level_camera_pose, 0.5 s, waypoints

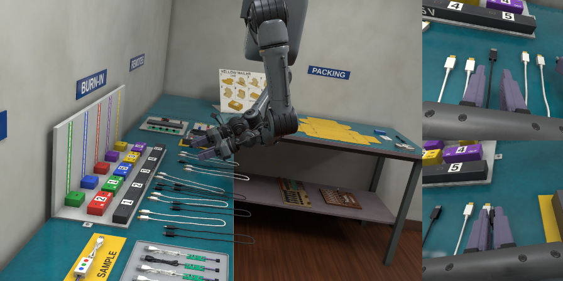R 5 567 1725, -86 50 -11, -13 0 99, 10. L 43 566 1585, -86 50 9, 10 -1 100, 25. Base. Camera 605, 4 30 95, 99 -14 0
R501642681414550489487500599010 L511641646414550509510499600025 B500500500

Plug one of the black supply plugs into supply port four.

R501642681414550489487500599000 L498643648414550509510499599025
